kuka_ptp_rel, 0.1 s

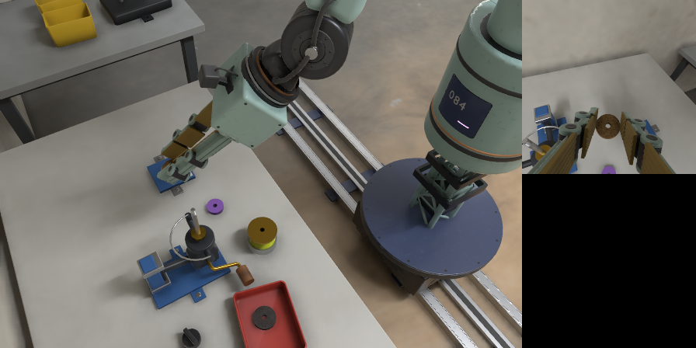R joints -5 37 126 -130 29 -21, 837 -49 993, 59 -31 -74, -46 -89 1, 40. Torso joints 158. Camera 924 438 1582, -28 -53 -80, -88 47 0

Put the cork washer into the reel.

PTP_REL {A1 -1.59, A2 -1.04, A3 -0.12, A4 2.02, A5 -0.25, A6 -2.28}
GRIP(30.8)
